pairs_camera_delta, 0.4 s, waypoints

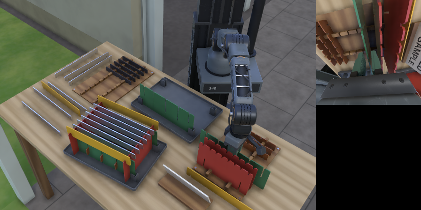R 284 164 1277, -1 70 71, -65 54 -54, 18. Base. Camera 1952, 0 -70 -71

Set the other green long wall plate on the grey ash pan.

position x=+0 y=+12 z=+14 rotation rx=-0.1 ry=+0.0 rz=+0.0 | base forward=+0 left=+0 turn_left=+0.0
